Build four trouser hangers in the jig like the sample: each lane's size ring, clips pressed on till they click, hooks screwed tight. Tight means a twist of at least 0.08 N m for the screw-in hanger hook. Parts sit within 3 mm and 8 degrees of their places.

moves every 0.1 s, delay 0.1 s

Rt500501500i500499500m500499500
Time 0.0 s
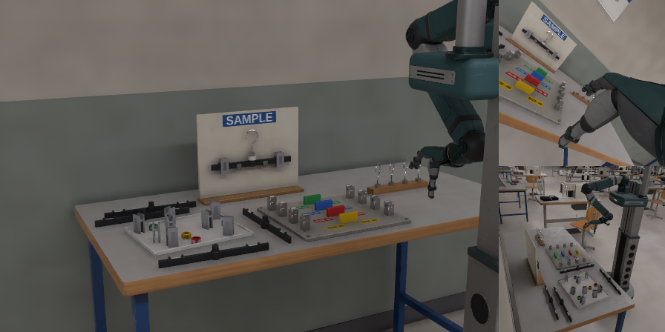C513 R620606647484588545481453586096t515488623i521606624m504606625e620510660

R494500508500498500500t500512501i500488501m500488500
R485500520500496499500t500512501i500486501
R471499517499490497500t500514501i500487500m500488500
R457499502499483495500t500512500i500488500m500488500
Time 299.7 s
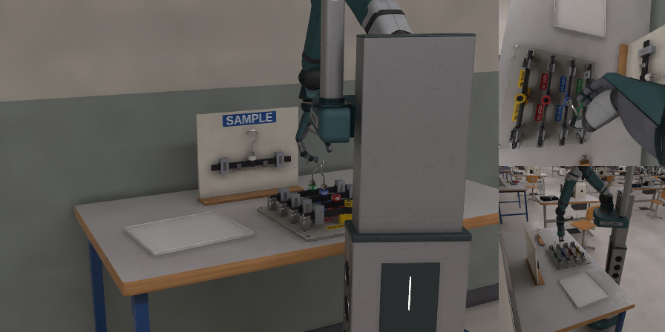C513 R558599705560580503420560496036t515521624i521572626m504572625e565460674

R505500492500444500500
R507500493500444500500
R508502494499444500500
R509504496499444500500
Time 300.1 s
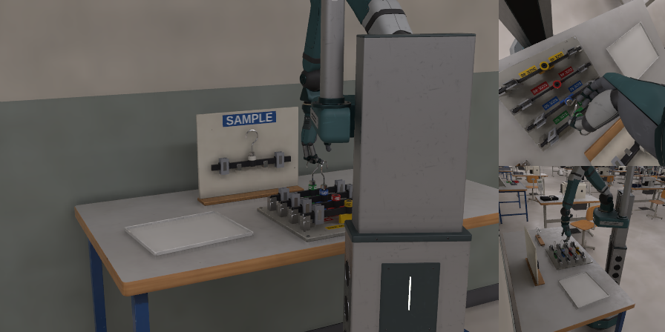C513 R559600703537580548451560437036t515521624i521572626m504572625e566458672

R510509498500443500500
R511513500500447500500
R508512502500463500500
R504508502500480500500
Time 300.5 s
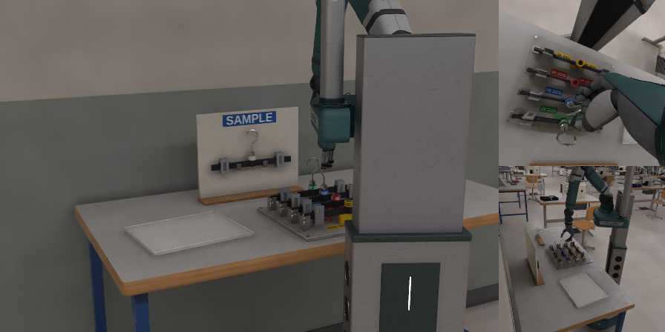C513 R562604703492580560510560421036t515521624i521572626m504572625e568460675

R501503502500492500500
R500501500500498500500
R500500500
hold
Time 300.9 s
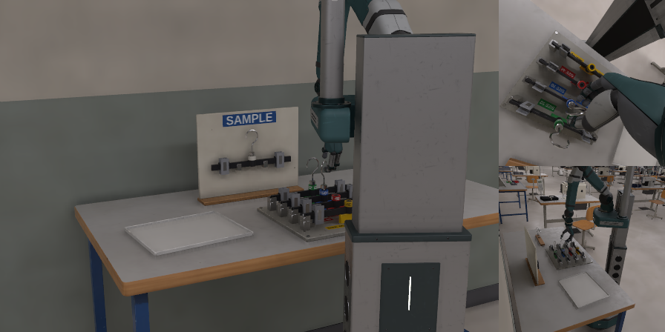C513 R562605704485580558519560423036t515521624i521572626m504572625e568460676

R500500501t500505500i500495500m500495500
R499503505
R498506510t500505500i500494500m500495500
R498506512500501500500t500504500i500494500m500495500
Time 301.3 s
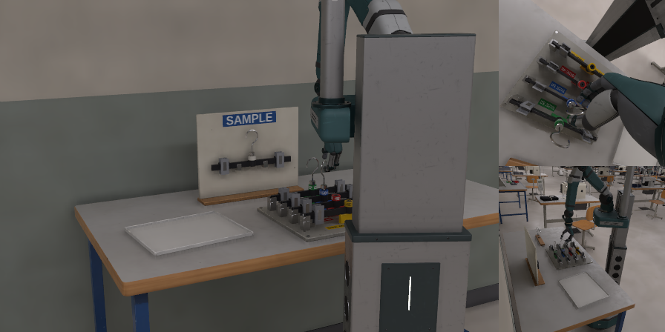C513 R562606705486580558519560422027t515525624i521568626m504568625e568462678

R498504511t500504500i500494500m500495500
R498503506t500504500i500494500m500495500
R498502503t500504500i500494500m500495500
Rt500504500i500494500m500495500
